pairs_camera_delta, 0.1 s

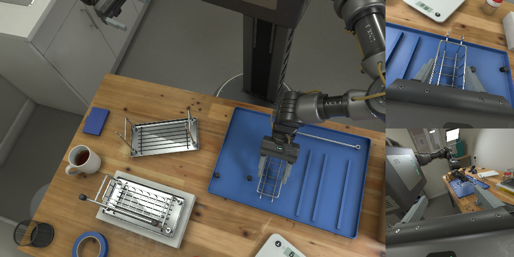R -191 -371 1000, 84 46 -27, -53 81 -25, 110. L 252 152 982, -15 93 34, -93 -25 27, 67. Camera 1028, -15 -41 -90

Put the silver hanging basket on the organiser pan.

R: position x=+0 y=+0 z=+0 | L: position x=+0 y=+0 z=+0 rotation rx=+0.0 ry=+0.0 rz=+0.0 grip=-10
